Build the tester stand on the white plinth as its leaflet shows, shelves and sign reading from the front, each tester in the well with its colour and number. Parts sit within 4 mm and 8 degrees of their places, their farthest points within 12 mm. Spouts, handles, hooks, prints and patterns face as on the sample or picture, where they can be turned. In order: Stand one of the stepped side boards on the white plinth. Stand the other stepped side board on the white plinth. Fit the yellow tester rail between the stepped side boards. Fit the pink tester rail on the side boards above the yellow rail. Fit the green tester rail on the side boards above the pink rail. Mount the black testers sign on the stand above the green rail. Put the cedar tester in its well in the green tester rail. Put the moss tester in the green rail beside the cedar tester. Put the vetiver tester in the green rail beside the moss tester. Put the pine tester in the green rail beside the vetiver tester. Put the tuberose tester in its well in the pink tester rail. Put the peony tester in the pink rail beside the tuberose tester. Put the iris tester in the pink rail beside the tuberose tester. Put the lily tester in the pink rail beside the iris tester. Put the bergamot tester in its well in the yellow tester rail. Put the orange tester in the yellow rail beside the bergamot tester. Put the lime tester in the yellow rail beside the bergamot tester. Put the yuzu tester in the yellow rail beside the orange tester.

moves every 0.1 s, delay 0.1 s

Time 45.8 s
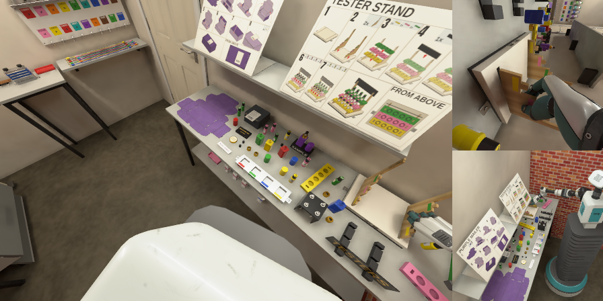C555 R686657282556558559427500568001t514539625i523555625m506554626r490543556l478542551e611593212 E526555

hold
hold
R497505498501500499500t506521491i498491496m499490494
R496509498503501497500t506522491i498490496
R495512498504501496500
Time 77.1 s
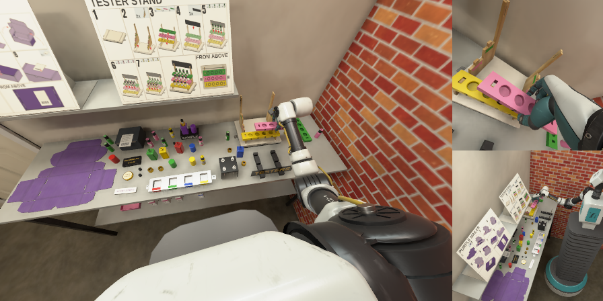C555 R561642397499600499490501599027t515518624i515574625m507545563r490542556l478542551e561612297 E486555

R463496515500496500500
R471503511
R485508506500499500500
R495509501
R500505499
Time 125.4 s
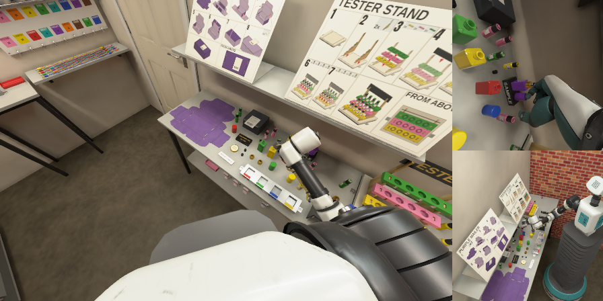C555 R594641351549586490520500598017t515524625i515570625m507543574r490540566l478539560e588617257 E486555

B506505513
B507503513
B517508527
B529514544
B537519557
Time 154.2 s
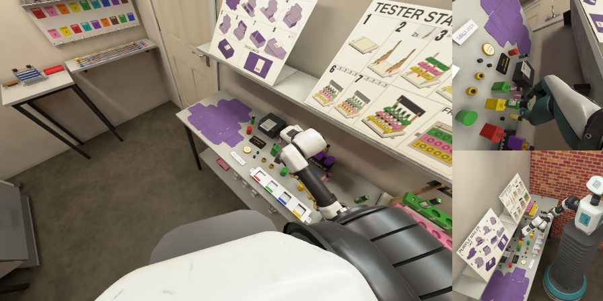C555 R573633355546586520461500592007t515530624i516560625m506545562r490543556l478542551e589615255 E486555

B499499499
B497497495
B492493486
R500498499 B486488475
B481483466
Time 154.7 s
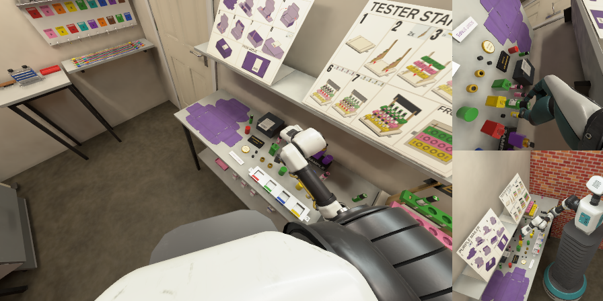C555 R573633355546586519461500592007t515530624i516560625m506545562r490543556l478542551e592615252 E486555

B476479458
B472477452
B469475447
B468474444
B468473442
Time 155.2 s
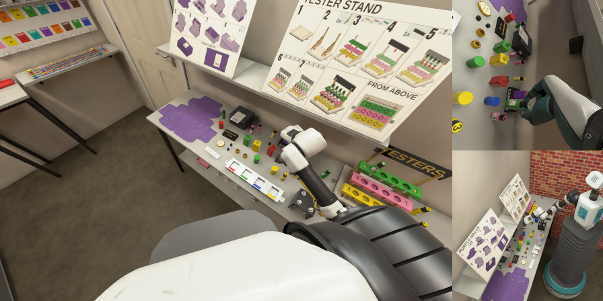C555 R573633355546587520461500592007t515530624i516560625m506545562r490543556l478542551e590615254 E486555

B468473443
B469474446
B472477451
B477480458
B482484467
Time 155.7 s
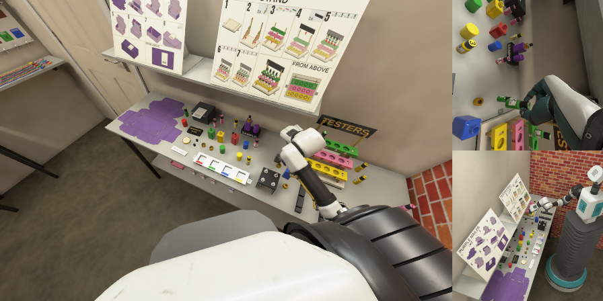C555 R572633355546587520461500592007t515530624i516560625m506545562r490543556l478542551e589616253 E486555

B486488476
B492494487
hold
hold
hold
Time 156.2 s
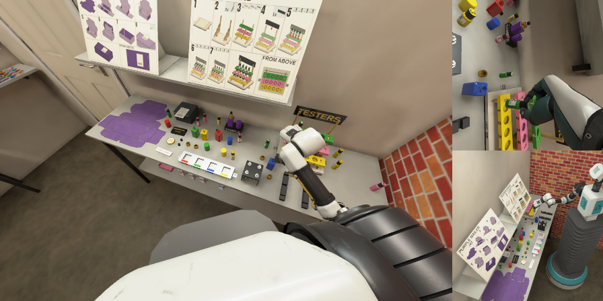C555 R572633355546586520461500592007t515530624i516560625m506545562r490543556l478542551e588616256 E486555

hold
hold
hold
hold
hold
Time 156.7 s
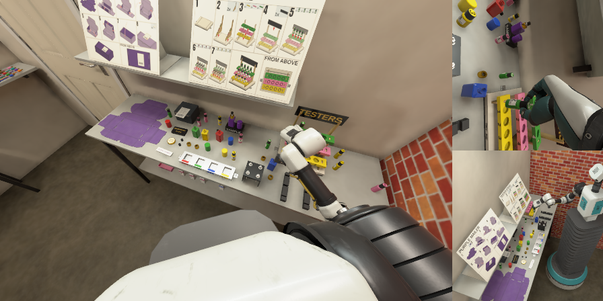C555 R573633355546586520461500592007t515530624i516560625m506545562r490543556l478542551e589615255 E486555

hold
hold
hold
R502498507497494499500
R506497514494488498500
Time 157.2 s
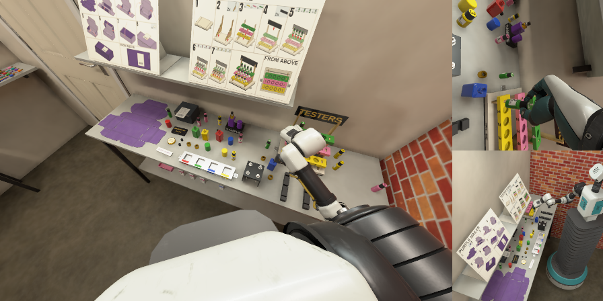C555 R573633355546587520460500592007t515530624i516560625m506545562r490543556l478542551e591614256 E486555

R512494523491479497500
R516492528488473497500
R522489529487469497500
R525487527488468499500
R527485522491468501500
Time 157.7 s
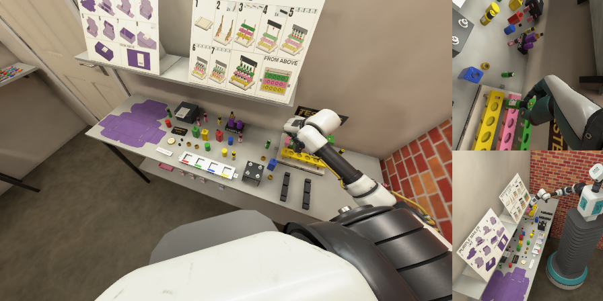C555 R581630367542588522427518566007t515530624i516560625m506545562r490543556l478542551e610590270 E486555

R529483517493469503500
R531483512496469505500
R531484509500469508500
R530486508504470510500
R527489509508470511500
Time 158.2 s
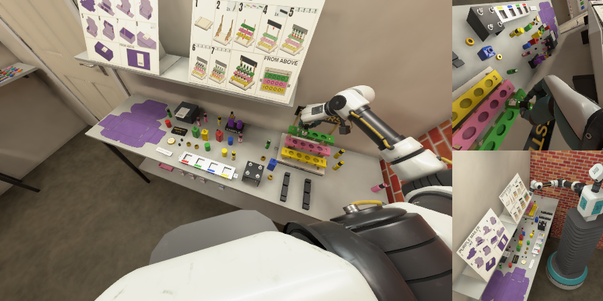C555 R596623375521592533403515519007t515530624i516560625m506545562r490543556l478542551e615574278 E486555

R520496509511474511500
R512504508511479510500
R505510505508487506500
R500512501
R499508499
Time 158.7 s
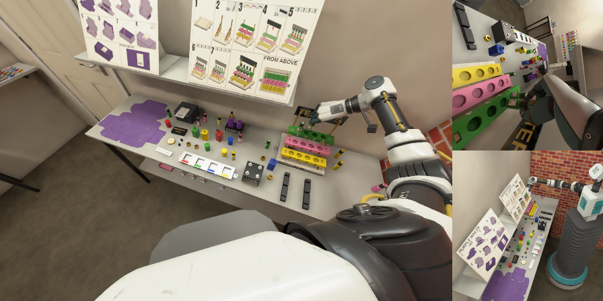C555 R603624379492587550401500485007t515530624i516560625m506545562r490543556l478542551e609580285 E486555

R499503498
hold
hold
hold
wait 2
R499497498
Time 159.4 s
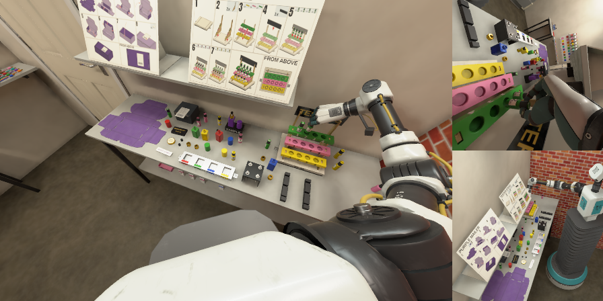C555 R603626379493587550401500485007t515530624i516560625m506545562r490543556l478542551e609580286 E486555

hold
R499497498
hold
hold
R498503498
R498508497501500500500
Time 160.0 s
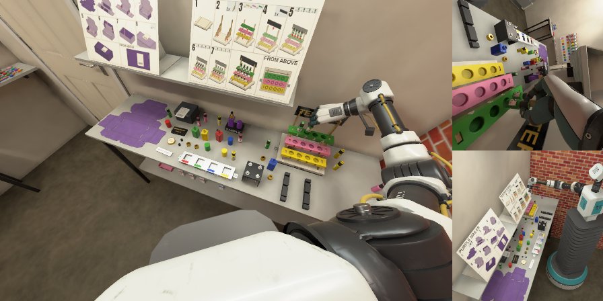C555 R603626379493586550401500485007t515530624i516560625m506545562r490543556l478542551e609580285 E486555

R498510497
R498507498
R498503499
hold
hold
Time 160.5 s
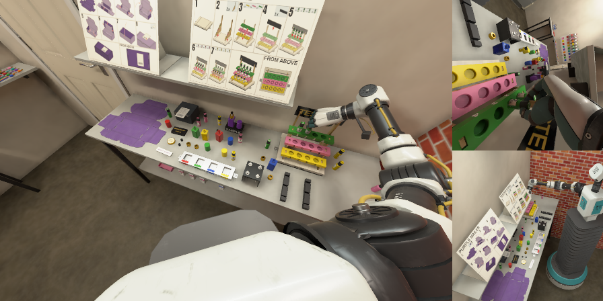C555 R602630379493586550401500485007t515530624i516560625m506545562r490543556l478542551e609581285 E486555

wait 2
Rt501504499i501496499
R499499499t501500500i500500501
Rt500498500i500502500
Rt500496500i499504500
Rt500493500i500508499m500500502r500499502l500499501
Rm500497504r500497503l501497503
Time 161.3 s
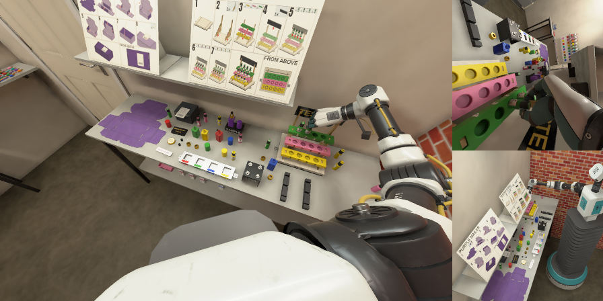C555 R602630379493586550401500485011t515527624i515563626m506545562r490543556l478542551e608582285 E486555

Rt500498500i500505500m500500506r500498506l500499504
Rm500500506r500499504l500499503
R499492499m500500506r500500503l500500506
R499482499m500500502r500500502
R492476500498505498500m500500502r500500502
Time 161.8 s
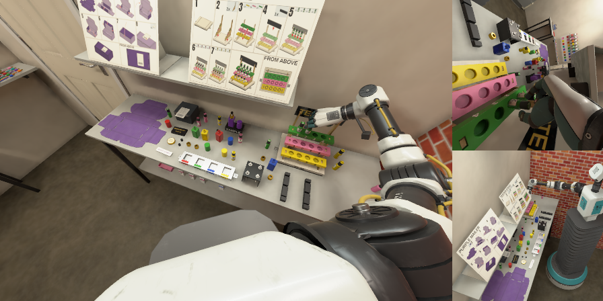C555 R602629379493586550401500485018t515524624i515569625m506544570r490540562l478540556e609581285 E486555

R479476501493514496500m500500502r500500502
R467483501491523494500m500500502r500500502
R460492500492528493500m500500502r500500502
R459504499495531494500m500500502r500500502
R462513499498532497500
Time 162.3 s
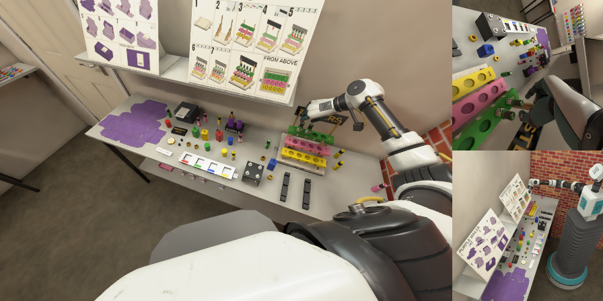C555 R591622379515591539402509516017t515524624i515569625m506543573r490540565l478540559e612581279 E486555

R466520499501534499500
R470525498504534500500
R473526498506534500500
R475526497508534500500
R475525498508534500500
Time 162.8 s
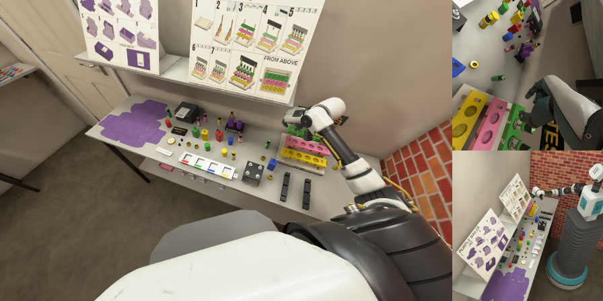C555 R576633378535589528427507567017t515524624i515569625m506543574r490540566l478540559e592609274 E486555

R475525499507535500500
R474523502505536500500
R473521506503536499500
R474520508501533498500
R477521508500528498500
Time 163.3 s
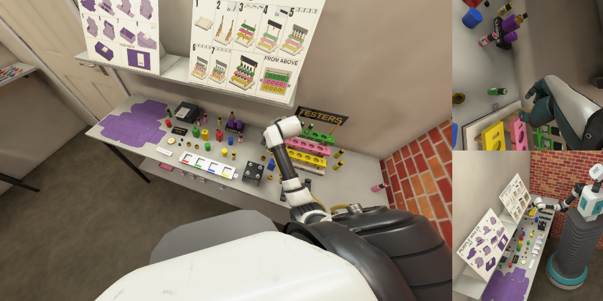C555 R565644379546588512477499597017t515524624i515569625m506543574r490540566l478540559e552626276 E486555

R482520507499521498500
R490516504499512498500
R496511501
R499506499
R500501498
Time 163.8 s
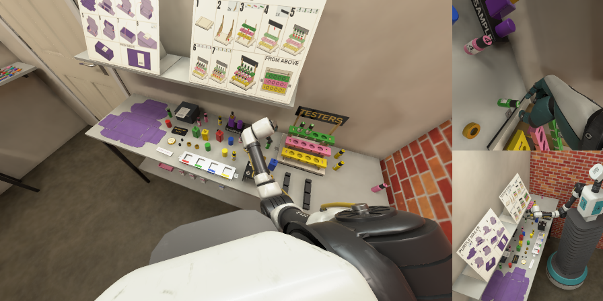C555 R559653381550587498503500600017t515524624i515569625m506543574r490540566l478540559e541625280 E486555

hold
hold
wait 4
R500498500
hold
hold
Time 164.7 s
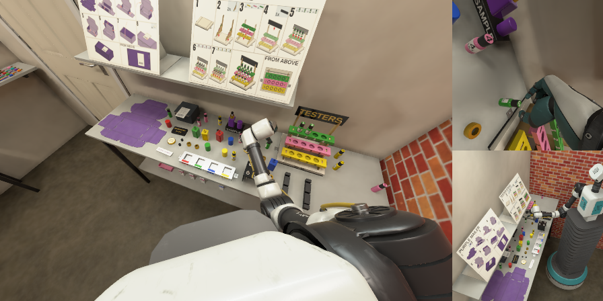C555 R559653381550587499502500600017t515524624i515569625m506543574r490540566l478540559e541625280 E486555

hold
R500504499
R500509499
R500513499500501500500
R500513500
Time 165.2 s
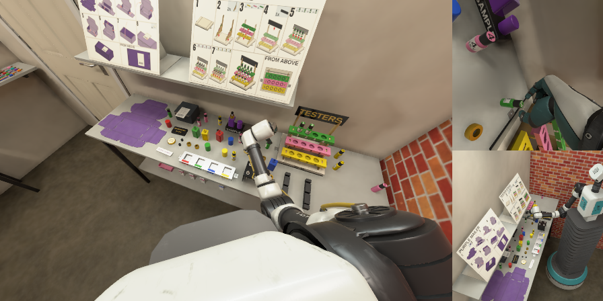C555 R560657381550587498503500600017t515524624i515569625m506543574r490540566l478540559e542625279 E486555

R500511500
R500507500
hold
R499500499
hold
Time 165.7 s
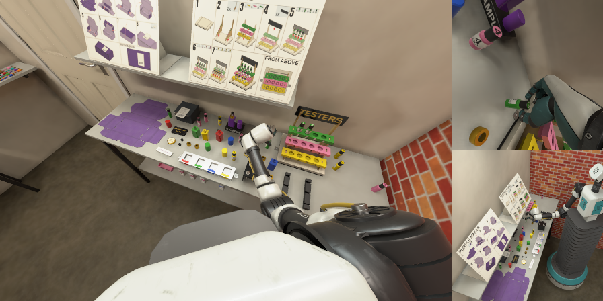C555 R560661381550587498503500600017t515524624i515569625m506543574r490540566l478540559e542625279 E486555

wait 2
Rt500504500i500495500
hold
Ri500495500
Rt500503500i500495500
Rt500503500i500495500
Rt500503500i500494500
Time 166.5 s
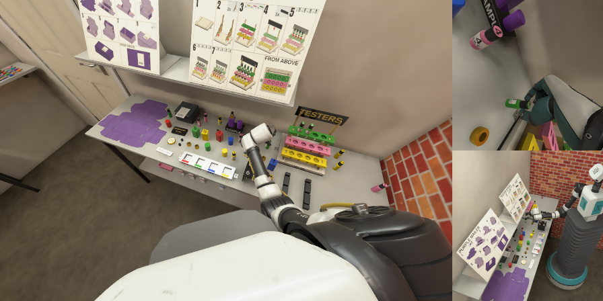C555 R560661381550587498503500600010t515528624i516564626m506543574r490540566l478540559e542625279 E486555

Rt500503500i501494500
Rt500502500i501496499
Rt500506498i501493497m500500498r500501498l501500498
Rt501509498i501492497m500500497r500500497
R500497499t501511497i501491497l501500497
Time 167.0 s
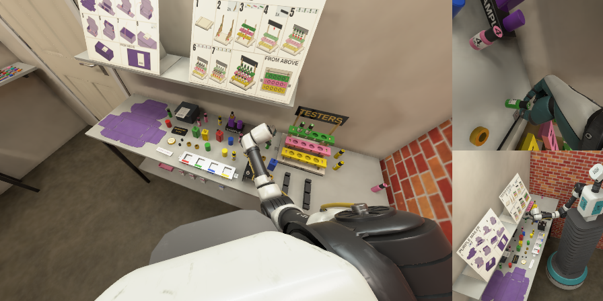C555 R560661381550587498503500600007t515529624i516559625m506543573r490540565l479540558e542625279 E486555

R499489499i501492498m500500497r500500497
R500479499t501509498m500500497r500500497l500500498
R504468497501493501500m500500497r500500497l500500498
R510463494502484502500
R515465491502476504500i502491497m500500497r500500497l500501498
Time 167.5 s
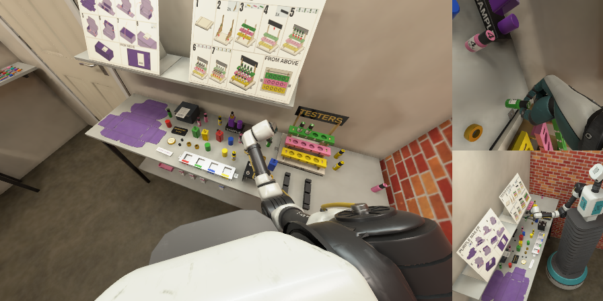C555 R561654381549587500500500600006t515530624i516559626m507544569r490540561l479540555e543625279 E486555

R517471490501470505500
R518475491499467504500m500500497r500501497l500501498
R518477493498466503500
R518476495495467503500m500500497l500501498
R518475496493467502500r500501499
